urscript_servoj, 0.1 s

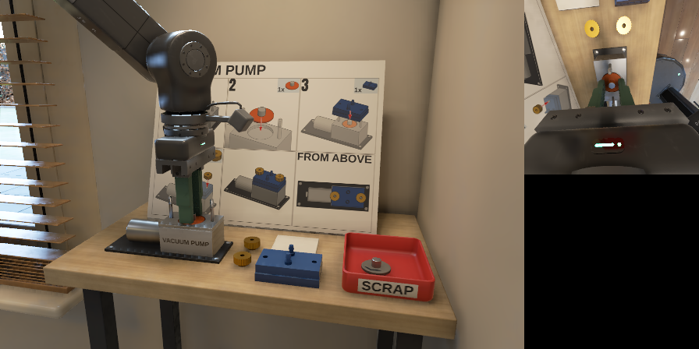R joints 1 42 88 0 50 52, 554 -71 65, 0 0 -100, -80 -60 0, 24. Torso joints 428. Camera 276 -573 273, 62 74 -26, 76 -64 0
servoj([0.0134, 0.7375, 1.5384, 0.0021, 0.8648, 0.9161])
rq_move(200)
set_torso([0.428])

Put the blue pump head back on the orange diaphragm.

servoj([0.0154, 0.7304, 1.5352, 0.0024, 0.8744, 0.9139])
